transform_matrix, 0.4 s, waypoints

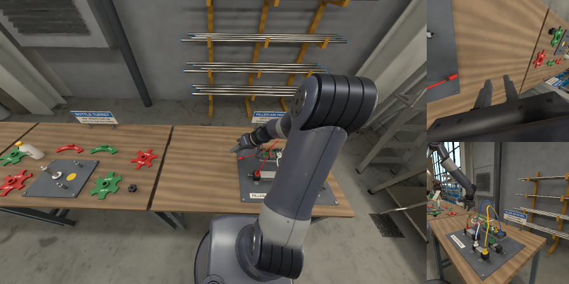R 464 78 175, 7 60 -80, -45 73 51, 26. Base. Head 4 50. Camera 18 159 767, 64 4 -77, 7 -100 0
matrix: -0.892 -0.447 0.068 0.464 -0.321 0.732 0.601 0.078 -0.318 0.514 -0.797 0.175; gripper: 0.026
base: 0.000 0.000 0.000
head: 0.067 0.871

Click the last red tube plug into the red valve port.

matrix: -0.494 -0.867 -0.059 0.517 -0.795 0.423 0.436 0.053 -0.353 0.262 -0.898 0.133
